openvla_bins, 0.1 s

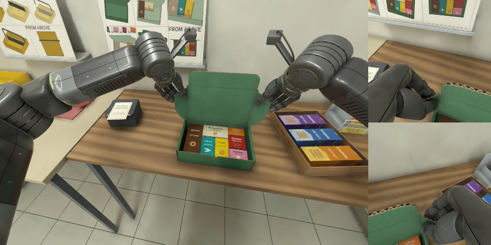R 243 -68 502, -37 46 81, 76 -35 55, 0, tips 15 39 124, 21 51 125, 3 53 125, -13 55 122, -28 49 109. L -3 -96 541, 50 55 67, 47 48 -74, 0, tips 14 -38 125, 21 -49 125, 4 -53 124, -12 -55 122, -28 -50 109. Base. Head 11 34. Camera 474, -3 -74 -68

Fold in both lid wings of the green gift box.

127 128 128 127 139 142 0 128 128 128 128 128 128 128 128 128 128 128 128 128 128 128 128 128 128 125 116 115 0 128 128 128 128 128 128 128 128 128 128 128 128 128 128 128 128 128 128 128 128
